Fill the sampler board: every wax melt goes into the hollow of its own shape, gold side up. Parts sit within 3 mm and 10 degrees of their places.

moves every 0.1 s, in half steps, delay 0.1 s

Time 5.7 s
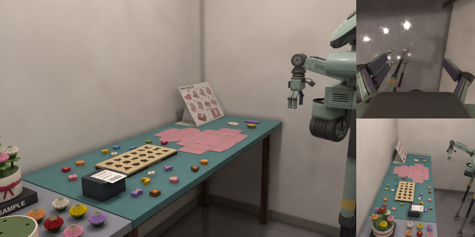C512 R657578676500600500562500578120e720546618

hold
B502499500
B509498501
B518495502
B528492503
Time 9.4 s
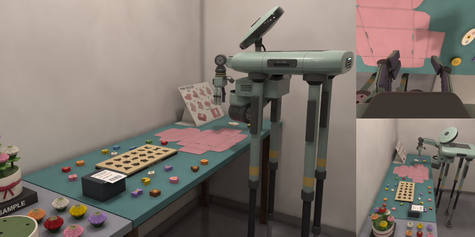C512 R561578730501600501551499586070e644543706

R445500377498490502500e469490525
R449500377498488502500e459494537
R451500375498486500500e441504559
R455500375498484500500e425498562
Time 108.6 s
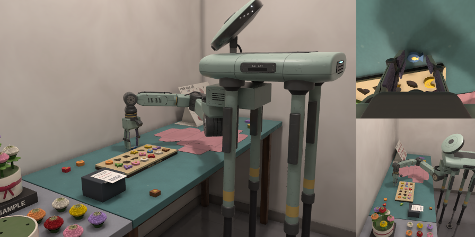C512 R437623661500600500572500569051e525570677

hold
R500500500
hold
hold
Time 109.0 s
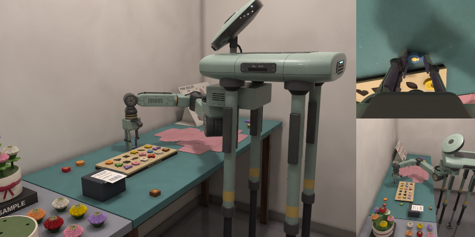C512 R437624661500600500572500569038e526569677

R500500500500500500495
R500490500
R500476498500498500500
R500450498500496500500
R500436496500490500500
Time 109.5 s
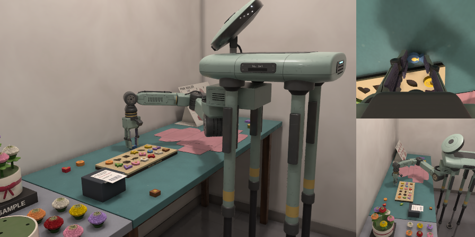C512 R437620661500600500571500570038e526568677

R500438494500474500500e500472496
R502452488500456500500e498478496
R502470482500438500500e498490498
R504490478500428500500e496504500
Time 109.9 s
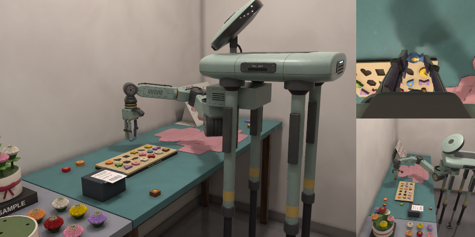C512 R437609659500600500554500584038e525563676

R505500472500424500500e498512502
R507500466500420500500e498514502
R507500460500422498500e500488498
R509500456500422498500e500476496
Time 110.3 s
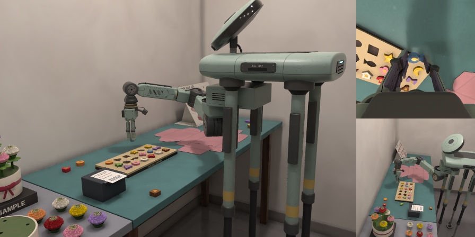C512 R438608653499600500502500600038e525565676

R509500452500422498500e494484496
R509500448498420500500e492508500
R509500446498420500500e488514500
R511500448500422500500e488512500
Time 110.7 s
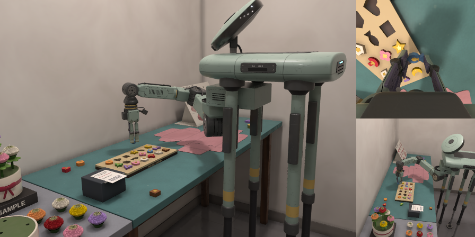C512 R440608643500600500449500586038e524562675

R509500446500422500500e488498498
R509500446500422500500e490480494
R509500446500420498500e486484494
R511500448500422498500e480502496
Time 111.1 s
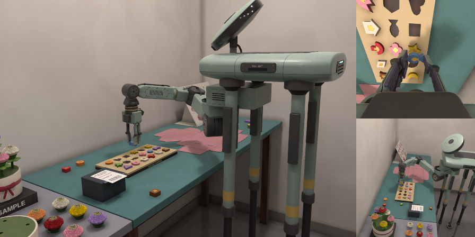C512 R443608632500600501411499545038e521562675

R509500448498422500500e478514498
R509502448498420500500e478516498
R509500454500422500500e482502496
R507500458500422500500e488482494
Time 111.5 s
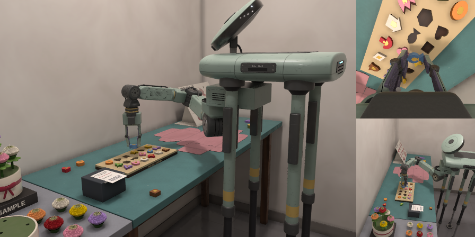C512 R445608621500600500400500491038e517563674

R507500466500422500500e488486494
R505500470500420500500e486506498
R505504474498424500500e482520498
R502508480500434498500
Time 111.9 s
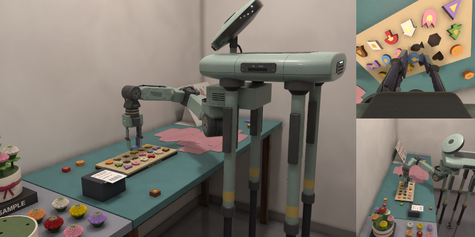C512 R446608614499600500421500439038e514562673

R502520488500450500500
R502530492500466500500
R502532496500484500500
R500522498
